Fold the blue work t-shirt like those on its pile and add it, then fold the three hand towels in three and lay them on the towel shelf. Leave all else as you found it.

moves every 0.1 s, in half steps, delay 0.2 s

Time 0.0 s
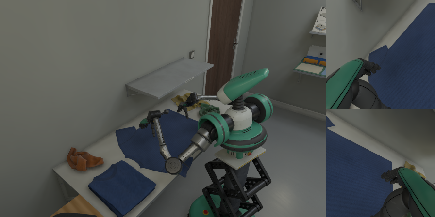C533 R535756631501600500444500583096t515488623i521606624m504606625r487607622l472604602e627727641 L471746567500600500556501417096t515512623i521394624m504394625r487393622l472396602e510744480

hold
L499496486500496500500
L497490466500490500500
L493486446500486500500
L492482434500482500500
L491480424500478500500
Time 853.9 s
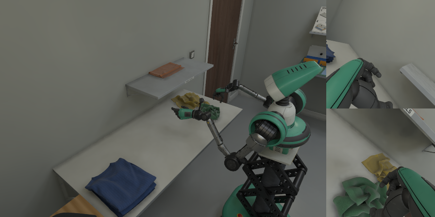C533 R609749673489599509424486563032t515514624i515579626m506544574r490540566l478539559e710741646 L520713586460521589592508539040t515491625i515416626m506457574r490460566l479461560e604765509

R510524505495500494500 L503508488507496493500e512506497
R506512503 L501504492
R502504502 L502502498502500498500
hold
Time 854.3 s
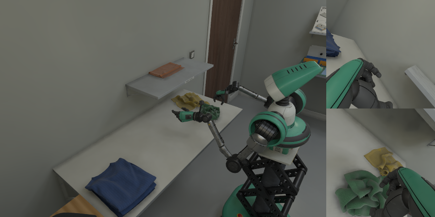C533 R612754673493600506423491564032t515514624i515579626m506544574r490540566l478539559e712742646 L521715583458518589590500543040t515491625i515416626m506457574r490460566l479461560e607766506

L500500500
hold
L500498500 B501494501
B504483503
B507469506
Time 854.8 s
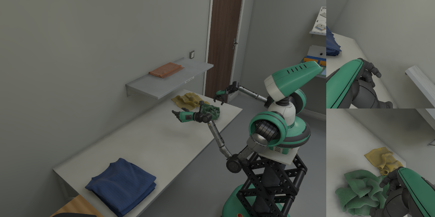C533 R612754674493600506423491564032t515514624i515579626m506544574r490540566l478539559e712742646 L521715583458518589591500542040t515491625i515416626m506457574r490460566l479461560e607766506

B510458508
B512449510
B513442512
B514437513
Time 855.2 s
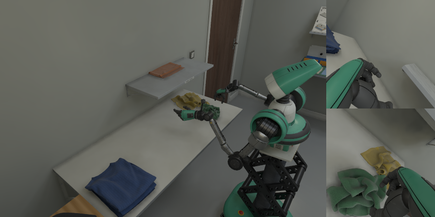C533 R616754684493600506422491562032t515514624i515579626m506544574r490540566l478539559e717742661 L526715592457518588590500544040t515491625i515416626m506457574r490460566l479461560e615766520

B515435513
B515436512
B514440512
B512446511
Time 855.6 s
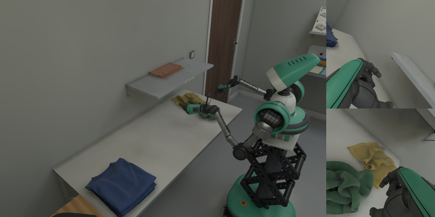C533 R622754703493600506420491560032t515514624i515579626m506544574r490540566l478539559e723742681 L535715608454518587588500547040t515491625i515416626m506457574r490460566l479461560e625766536

B510454509
B508464507
B506476505
B503489502
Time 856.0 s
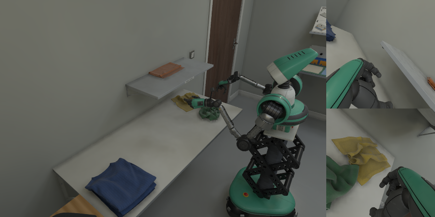C533 R628755723493600505418491557032t515514624i515579626m506544574r490540566l478539559e730742703 L544715626451518585587500550040t515491625i515416626m506457574r490460566l479461560e636766556

hold
hold
hold
hold
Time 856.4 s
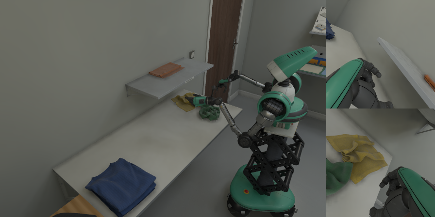C533 R629755729493600505418491556032t515514624i515579626m506544574r490540566l478539559e731742709 L546715630450518585586500551040t515491625i515416626m506457574r490460566l479461560e639766561

hold
hold
hold
hold
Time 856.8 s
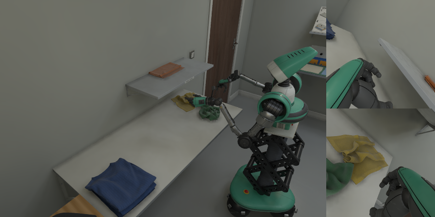C533 R629754728493600505418491556032t515514624i515579626m506544574r490540566l478539559e731742709 L546715630450518585586500550040t515491625i515416626m506457574r490460566l479461560e639766561

hold
hold
L507502505496502498500t500496500i500504500
L511506511490502497500t500491500i500510500
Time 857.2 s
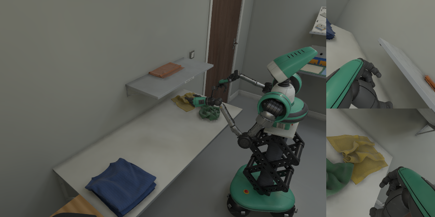C533 R629754728493600505418491556032t515514624i515579626m506544574r490540566l478539559e731742709 L546715629450518585586500550040t515491625i515416626m506457574r490460566l479461560e639766561

L515508515486504497500t500497500i500503500
L518510519484506495500t501488498i501512498m500500498r500500498l500500498
L520514522481506494500t500499500i500503500m500500499r500500501l501500500
L522514522479506494500t500497500m500500501r500500501
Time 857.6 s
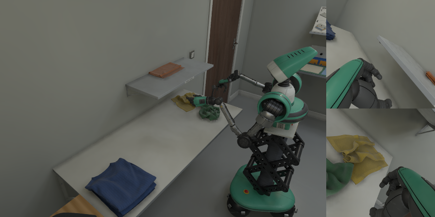C533 R629754728493600505418491556032t515514624i515579626m506544574r490540566l478539559e731742709 L548716631452524585587501549031t515485625i515423626m506457574r490460566l479461560e638766561

L522518524479506494500t500494500i500506500m500500501r500500501l501500500
L524520526477508494500t501483497i502516497m500500497r500500497l500500498
L525524528475508494500t500501500i500498500m500499500r500500499l499500500
L527526530473508492500t500506501m500500501r500500501l500500501
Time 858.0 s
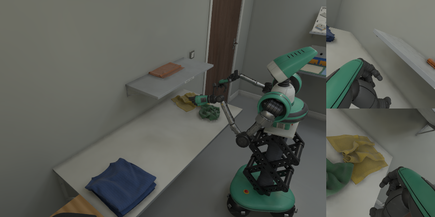C533 R629754728493600505418491556032t515514624i515579626m506544574r490540566l478539559e731742709 L553720636457537582589504545024t515481624i515427625m506457574r490460566l479461560e636764562

L527528532473508492500e479488510
L527528532473508492500i499497500r500500501e479486510
L525534532471510491500t500501500
L525534534469510491500
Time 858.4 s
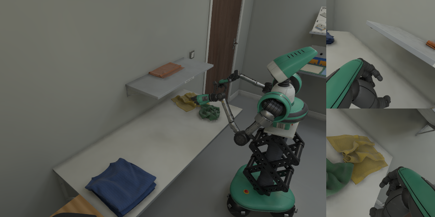C533 R629754728493600505418491556032t515514624i515579626m506544574r490540566l478539559e731742709 L558726642464554576592507539023t515480625i516426625m506457574r490460566l479461560e632763564

L525536534469510491500
L525538534471508491500
L525540534471510491500
L525540534469510491500
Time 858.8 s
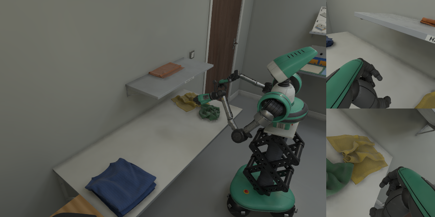C533 R629754728493600505418491556032t515514624i515579626m506544574r490540566l478539559e731742709 L564734649472571565595509531024t515481625i515426625m506457574r490460566l479461560e629760567

L525542534469510491500
L525542534471508493500e488484527
L523542532471508493500e477476516
L519546530471508491500e475474516
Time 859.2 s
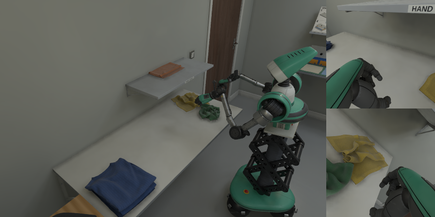C533 R629754728493600505418491556032t515514624i515579626m506544574r490540566l478539559e731742709 L569743655481585549597508523024t515481625i515426625m506457574r490460566l479461560e627757573

L517548529473510490500e484480522
L519548528475510492500e488482523
L518546526475508492500e484478522
L514544527477506494500e488478525
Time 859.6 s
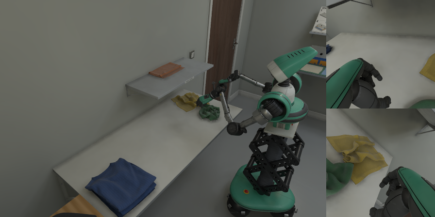C533 R629754728493600505418491556032t515514624i515579626m506544574r490540566l478539559e731742709 L574753661489594532599506515024t515481625i515426625m506457574r490460566l479461560e623753578

L512544525477506494500
L512540523479506494500
L512538519481506494500
L510534517484506495500
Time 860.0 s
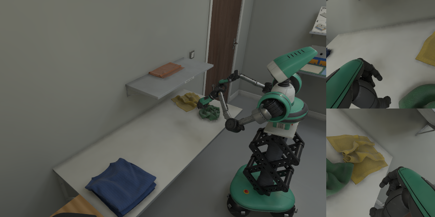C533 R629754728493600505418491556032t515514624i515579626m506544574r490540566l478539559e731742709 L577763666495599515599504509024t515481625i515426625m506457574r490460566l479461560e621749583

L509530515486506495500
L507524513490504497500
L505514508494502499500
hold
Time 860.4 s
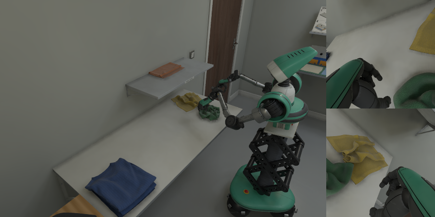C533 R629754728493600505418491556032t515514624i515579626m506544574r490540566l478539559e731742709 L580771670499600502600501505024t515481625i515426625m506457574r490460566l479461560e623747589

hold
hold
L496510498
L490520499500500498500
